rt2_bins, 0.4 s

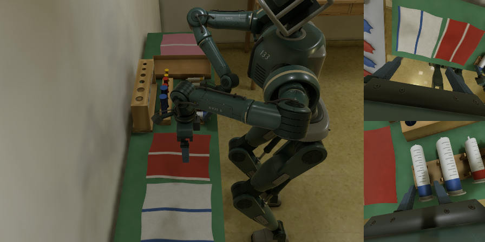R 329 -55 40, 49 1 -87, 1 -100 0, 45. L 394 367 301, 0 0 -100, 0 -100 0, 110. Base. Camera 346 1184 1195, 5 -72 -69, -100 -3 -4

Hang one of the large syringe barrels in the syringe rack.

0 128 128 128 128 128 128 161 128 128 128 128 128 128 0 128 128 128
